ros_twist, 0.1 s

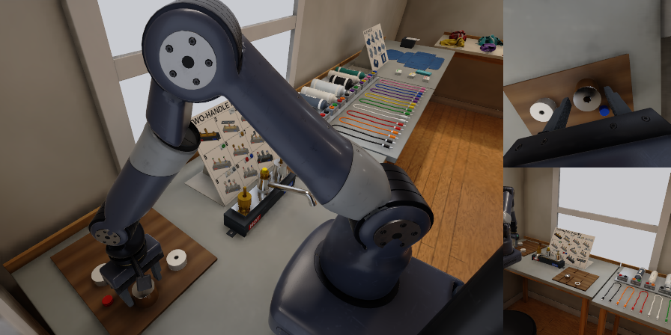R 430 256 56, 0 0 -100, 0 100 0, 65. Base. Camera 56 388 655, 45 -65 -61, -81 -59 3

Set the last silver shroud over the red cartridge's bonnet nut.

twist: {linear: {x: 0.000, y: -0.003, z: -0.040}, angular: {x: 0.00, y: 0.00, z: 0.00}}
gripper: {position: 0.065}
cmd_vel: {linear: {x: 0.000, y: 0.000}, angular: {z: 0.00}}
